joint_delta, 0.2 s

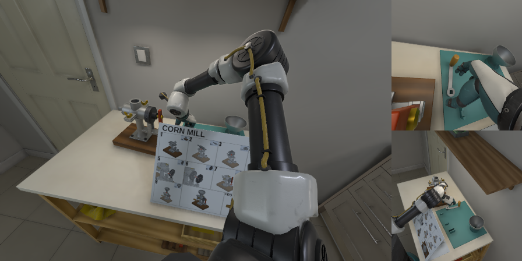R joints -30 132 88 -89 51 -62, 489 -502 98, 21 9 -97, 1 -100 -9, 77, tips 15 1 124, 23 93 126, 6 93 125, -10 40 66, -21 39 60. Torso joints 260. Base. Head -52 34. Camera 100 -75 549, 45 -65 -62, -78 -62 8

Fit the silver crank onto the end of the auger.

R478518513468482419500i500501500m500499500r500500500l501500500
